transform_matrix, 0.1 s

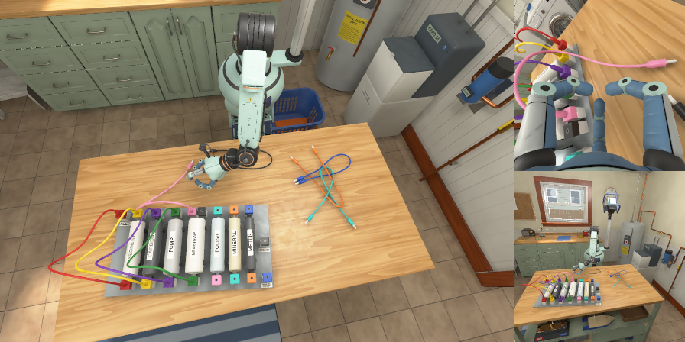R 474 -328 91, -1 -84 -54, -32 52 -79, 20, tips 0 -18 132, 16 9 133, -16 9 132. Base. Camera 884 -197 937, -42 12 -90, 19 98 4
matrix: -0.948 -0.318 -0.011 0.474 -0.164 0.518 -0.840 -0.328 0.273 -0.794 -0.543 0.091; gripper: 0.020; thumb: 0.000 -0.018 0.132; index: 0.016 0.009 0.133; middle: -0.016 0.009 0.132
base: 0.000 0.000 0.000

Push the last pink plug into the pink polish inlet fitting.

matrix: -0.993 -0.096 -0.067 0.468 -0.001 0.583 -0.813 -0.331 0.117 -0.807 -0.579 0.088; gripper: 0.021; thumb: 0.000 -0.018 0.133
